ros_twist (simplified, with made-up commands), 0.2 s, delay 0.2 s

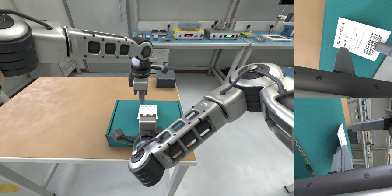R 433 -6 118, 94 -3 -35, 35 -1 94, 0. L 515 20 136, 0 0 -100, -100 2 0, 0. Base. Head 0 40. Camera 125 0 475, 77 0 -64, 0 -100 0

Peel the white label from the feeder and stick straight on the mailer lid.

right_twist: {linear: {x: -0.011, y: 0.000, z: -0.029}, angular: {x: 0.00, y: 0.00, z: 0.00}}
right_gripper: {position: 0.001}
left_twist: {linear: {x: 0.000, y: -0.045, z: -0.043}, angular: {x: 0.00, y: 0.00, z: 0.00}}
left_gripper: {position: 0.000}
cmd_vel: {linear: {x: 0.000, y: 0.000}, angular: {z: 0.00}}
head: {pan: 0.00, tilt: 0.00}
